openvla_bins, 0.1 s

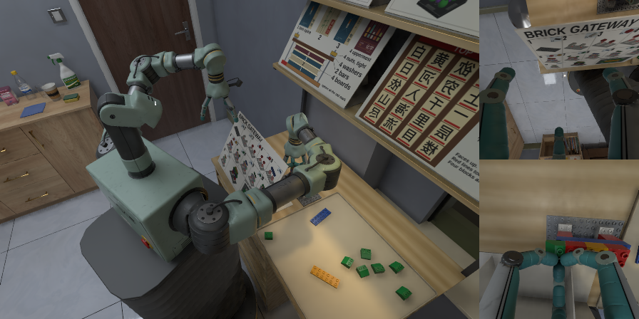R 241 25 1150, 8 67 74, -1 74 -67, 5, tips 0 -11 132, 9 6 131, -9 5 132. L -77 -198 1083, 8 71 70, 76 41 -51, 142, tips 0 82 147, 71 -41 147, -71 -41 147. Base. Camera 944, -8 -71 -70

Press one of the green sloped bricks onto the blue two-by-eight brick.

128 126 126 128 128 128 21 128 127 128 128 128 128 128 128 128 128 128 128 128 128 128 255 128 128 128 128 128 128 128 128 128 128 128 128
